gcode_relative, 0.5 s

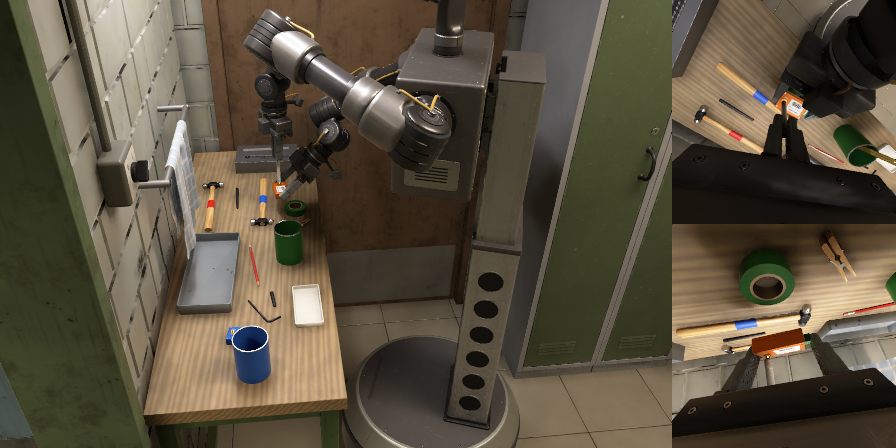R 481 -60 85, 64 36 -68, -49 87 0, 69. L 495 -78 180, 1 0 -100, -73 68 0, 7. Base. Camera -58 1333 971, 22 -80 -56, -97 -26 -1

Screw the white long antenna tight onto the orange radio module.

T1 G91 G1 X0.0 Y0.0 Z0.0 A0.0 B0.0 C0.0 S59.0
T2 G91 G1 X-0.1 Y0.1 Z-0.1 A-0.2 B0.0 C0.1 S18.7
